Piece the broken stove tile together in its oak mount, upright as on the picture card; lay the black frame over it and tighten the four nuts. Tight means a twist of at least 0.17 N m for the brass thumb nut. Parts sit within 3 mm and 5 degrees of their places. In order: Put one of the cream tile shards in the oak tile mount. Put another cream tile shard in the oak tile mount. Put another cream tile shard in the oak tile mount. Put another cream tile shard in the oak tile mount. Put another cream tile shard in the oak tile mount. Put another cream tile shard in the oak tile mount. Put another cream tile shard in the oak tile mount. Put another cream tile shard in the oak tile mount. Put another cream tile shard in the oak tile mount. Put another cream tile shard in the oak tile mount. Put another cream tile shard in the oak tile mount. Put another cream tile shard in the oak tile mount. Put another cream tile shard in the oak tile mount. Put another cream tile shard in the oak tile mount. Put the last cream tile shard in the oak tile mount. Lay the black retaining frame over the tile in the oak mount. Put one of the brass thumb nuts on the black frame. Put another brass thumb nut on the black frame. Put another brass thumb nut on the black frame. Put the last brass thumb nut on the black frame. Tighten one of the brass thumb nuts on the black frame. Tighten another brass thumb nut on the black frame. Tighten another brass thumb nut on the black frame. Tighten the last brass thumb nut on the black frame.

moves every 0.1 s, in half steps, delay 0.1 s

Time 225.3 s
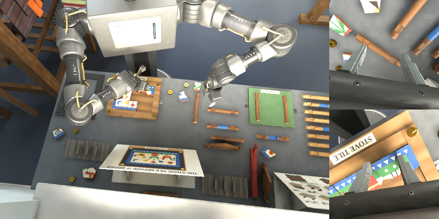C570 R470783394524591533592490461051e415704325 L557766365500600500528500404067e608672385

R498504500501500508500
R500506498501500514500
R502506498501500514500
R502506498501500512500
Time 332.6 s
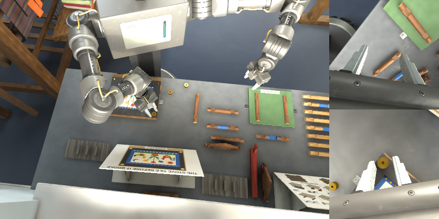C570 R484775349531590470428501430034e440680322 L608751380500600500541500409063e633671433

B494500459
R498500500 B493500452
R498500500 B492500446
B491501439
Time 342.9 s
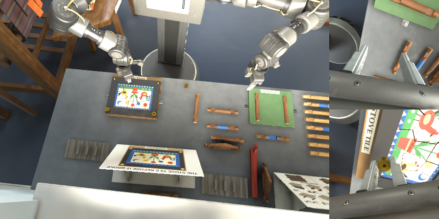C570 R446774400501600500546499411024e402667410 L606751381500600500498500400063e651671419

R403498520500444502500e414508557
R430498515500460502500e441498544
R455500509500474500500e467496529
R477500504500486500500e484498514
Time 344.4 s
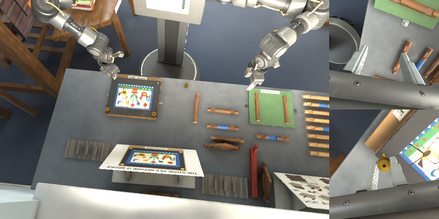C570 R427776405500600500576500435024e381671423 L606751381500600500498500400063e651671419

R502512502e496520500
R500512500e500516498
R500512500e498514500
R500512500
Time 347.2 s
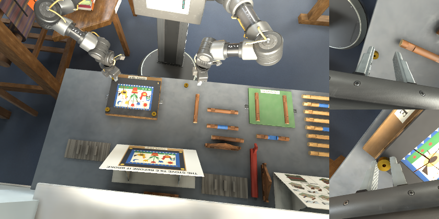C570 R428782405500600500576500435024e380678422 L544772396500600500506500400038e593674376

L451542511
L481536504
L498522500
hold
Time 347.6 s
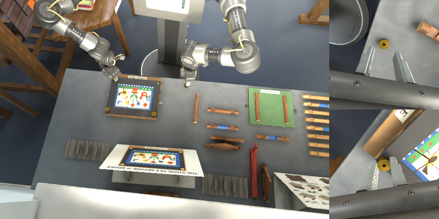C570 R428782405500600500576500435024e380678422 L532780398501600500507500400038e578681372

hold
L500500500
hold
L500508500
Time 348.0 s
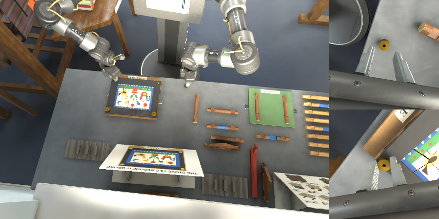C570 R428782405500600500576500435024e380678422 L532781399500600500506500400038e578683372

L500518500
L500534500
L502546500
L502546500
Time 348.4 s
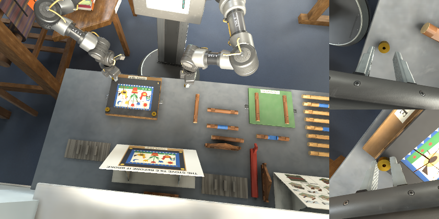C570 R428782405500600500576500435024e380678422 L532786398500600500507500400038e578686372

L500538500
L500524500
hold
hold
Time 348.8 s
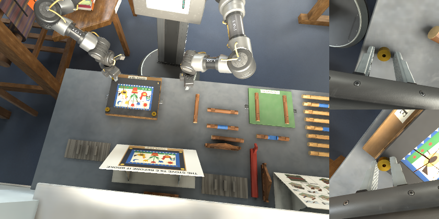C570 R428782405500600500576500435024e380678422 L532793399500600500506500400038e578693373

hold
L500500500500500500476
hold
hold
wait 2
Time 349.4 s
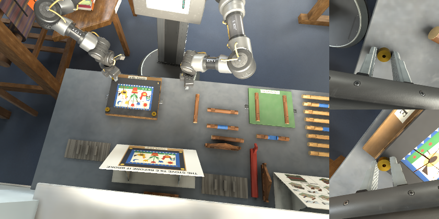C570 R428782405500600500576500435024e380678422 L532793399500600500507500400024e578693373

hold
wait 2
L500480500
L498458500500498500500e498458496
Re500498500 L484428500500494500500e486432497
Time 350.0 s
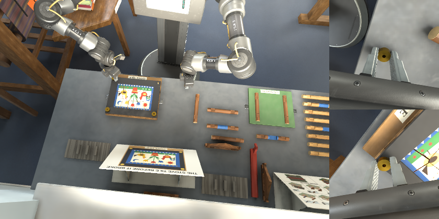C570 R428782405500600500576500435024e380678422 L532792399500600500507500400024e578692373

L466410498500486500500e472422499
L428422497500472500500e434432501
L394454497500458500500
L370480497500450500500
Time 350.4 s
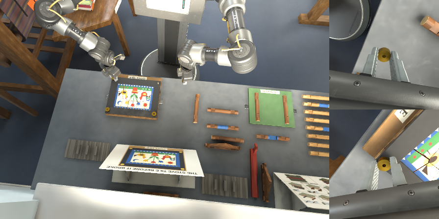C570 R428782405500600500576500435024e380678422 L526777398500600500516500401024e572679372

L370492497500450500500
L384498496500456502500
L404500498500462502500
L430500497500472502500e440500516
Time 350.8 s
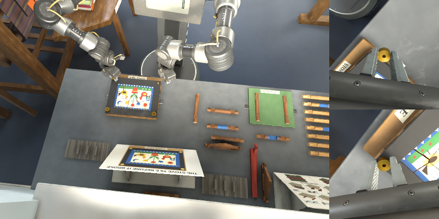C570 R428782405500600500576500435024e380678422 L501774398500600500548500412024e550678375

L452498499500480500500e459498512
L476498498
hold
hold
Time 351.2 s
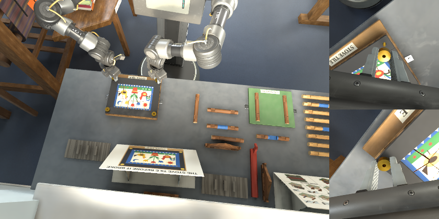C570 R428782405500600500576500435024e380678422 L490774398500600500560500420024e540679377

L502500500
hold
L502502502
L504506502
L506510503
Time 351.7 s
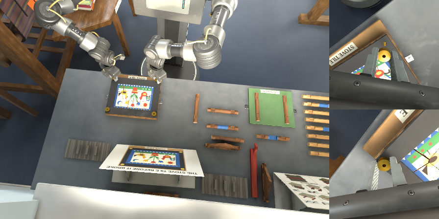C570 R428782405500600500576500435024e380678422 L490774397500600500560500420024e540679377

L506512503
L504512502
L502512502
L502512500
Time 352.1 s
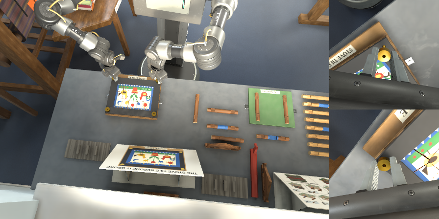C570 R428782405500600500576500435024e380678422 L491776398500600500560500420024e541681377

L500512500
L500512500
L500512502
L500510500
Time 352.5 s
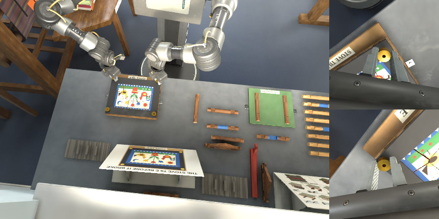C570 R428782405500600500576500435024e380678422 L491779398500600500560500420024e541683377

L500510500
L500510500
L500508500
L500506500
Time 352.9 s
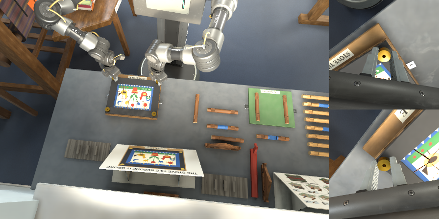C570 R428782405500600500576500435024e380678422 L491781398500600500560500420024e540685377

hold
L500502500
hold
hold
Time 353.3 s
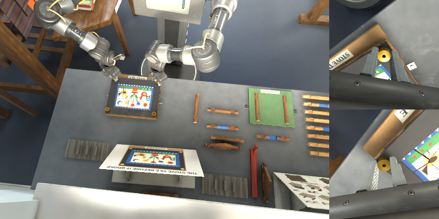C570 R428782405500600500576500435024e380678422 L491782398500600500560500420024e540685377

hold
R500500500500548502500 L500500498500548502500
R500500498500596502500 L500500498500594502500e491478505
R500500498500622500500 L500500498500622500500
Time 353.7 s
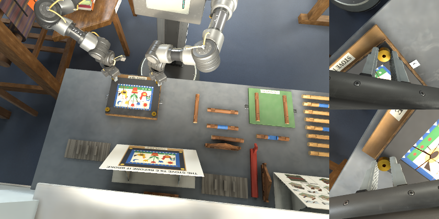C570 R428782405500600500562500422024e380678422 L491782398500600500544500410024e540685377

R500500500500626500500 L500500498498626500500
R500500500500628500500e498508502 L500500498498626500500
R500500500500628500500 L500500500500626500500e483470508
R500500500500626500500 L500500500498624500500
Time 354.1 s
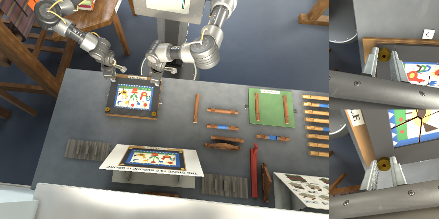C570 R428782405500600500480500402024e380680423 L491782398500600500461500408024e538680378

R500500500500626500500 L500500500498626500500
R500500500500628500500 L500500500500626500500
R500500500500628500500e496508504 L500500500500626500500e487472509
R500500500500628500500 L500500500500626500500
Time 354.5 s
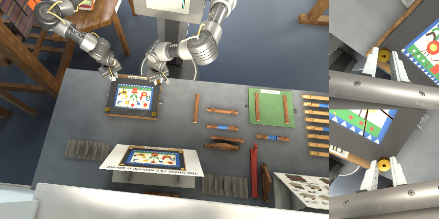C570 R428782405500600500413500452024e379682423 L491782398500600500405500470024e536675379

R500500500500626500500 L500500500498626500500e491490505
R500500500500626500500 L500500500498624500500
R500500500500626500500 L500500500500624500500e502502498
R500500500500628500500 L502500500500626500500
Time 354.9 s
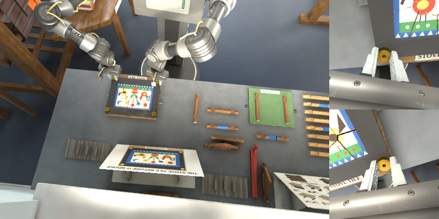C570 R428782405500600500406500535024e378684424 L491782398500600500415500552024e533672381

R500500500500626500500e498506500 L502500500500624500500
R500500500500628500500 L502500500500626500500e504500498
R500500500500628500500 L502500500500626500500
R500500500500628502500 L502500500500626500500e506510497
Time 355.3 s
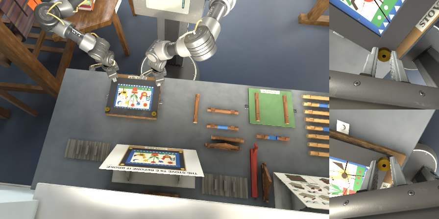C570 R427782405500600500467500594024e377686425 L491782398500600500484500599024e533671381

R500500500500626502500 L502500498498626500500
R500500500500626500500e500504500 L502500498500624500500e502504498
R500500500500626500500 L502500498498626500500e502504498
R500500500500628500500 L502500498498626500500
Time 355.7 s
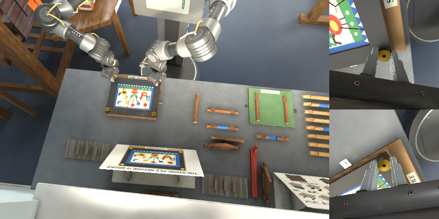C570 R427782405500600500551500586024e377688425 L491782398499600500565500576024e534671381

R500500498500626500500 L502500498498624498500e502504498
R500500498500628500500e498504502 L500500498498626498500
R500500498500620500500e505486494 L500500498500618500500
R500500498500580500500 L500500498500578500500
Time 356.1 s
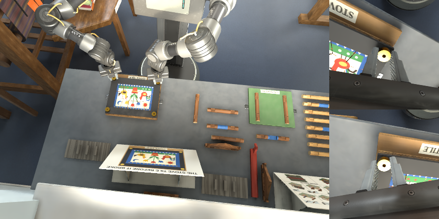C570 R428782405500600500599500517024e376689426 L491782398500600500600500501024e534672380

L500500498500534500500
hold
hold
hold
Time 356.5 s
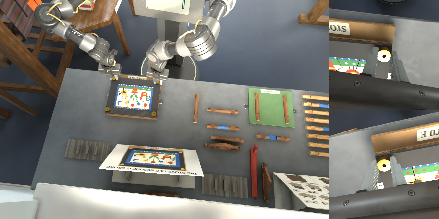C570 R428782405500600500600500493024e377687425 L491782398500600500597501477024e533670381

R500500498500452500514 L500500498500450500514
R500500500500402500509e503488494 L500500498500402500509
R500500500500374500500 L500500498500374500500
R502498500500372500500 L500500500500372500500
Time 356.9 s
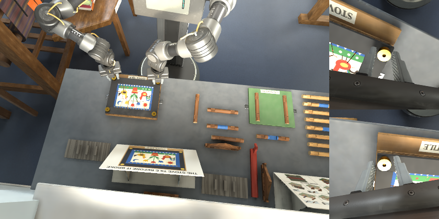C570 R427782405500600500594500533033e377687425 L491782398500600500598500518037e534672380

R502500500500370500500 L500500502500372500500
R500500500498372500500e504486496 L500498500500374500500
R500500500500372500500 L500500500500372500500
R500498500500370500500 L500500500500370500500e509520495
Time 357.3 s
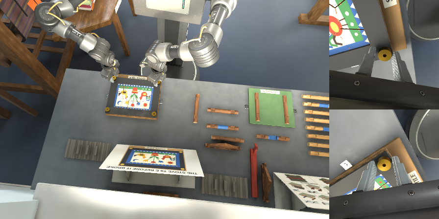C570 R427782405500600500534500594033e378685424 L491782398500600500549500587033e537678378

R500498502500370500500 L502500500500372500500
R500500500500370500500 L500500500500372500500
R500500500500372500500 L500502502500372500500
R500500500500372500500e504486496 L500500500500372500500
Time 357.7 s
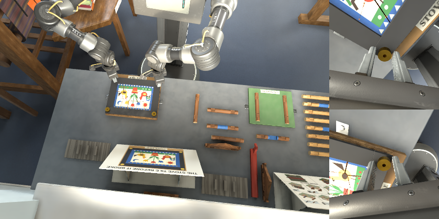C570 R428782405500600500449500586033e379683424 L491782398500600500464500593033e539682377

R500500500500372500500 L500500500500372500500
R500500500500370500500 L500500500500372500500e504518498
R500498500500372500500 L500500500500374500500e500500500
R500498500500372498500 L500500500500374500500e496496500
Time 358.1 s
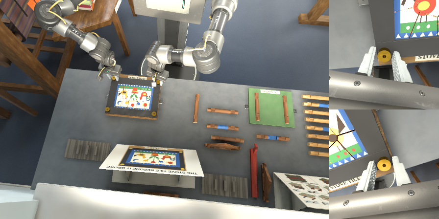C570 R428782405500600500401500515033e380681423 L491782398500600500405500532033e541687377

R500500502500372500500 L500500502500372500500
R500500500500372500500 L500498500500372500500e498498500
R502500500500372500500 L500500500500372500500e498500500
R502500500500372500500e504488496 L502500500500374500500e500498500
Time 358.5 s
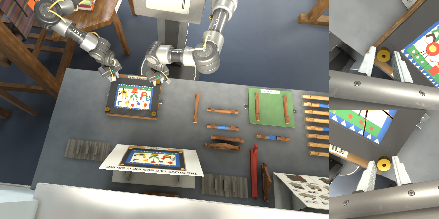C570 R428782405500600500426500433033e380679422 L491782398500600500415500447033e541688377

R500500502500370500500e496504502 L500500502500372500500e502494500
R500498500500372500500 L500498500500372500500
R500502500500372500500 L500500500500372500500e498504500
R500500498500372500500 L500500500500372500500e498498500
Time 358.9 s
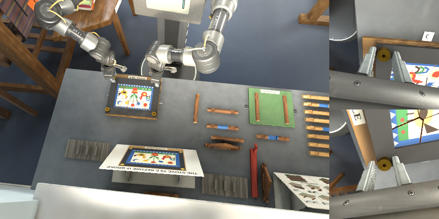C570 R428782405500600500504500400033e380679422 L491782398500600500486500401033e541687377

R500500500502372500500 L502500500500372500500
R500498502502388500485 L500500502502388502485e504514498
R500498500500468500500 L500498500500468502500
R500500500500558500500 L500500500500560500500
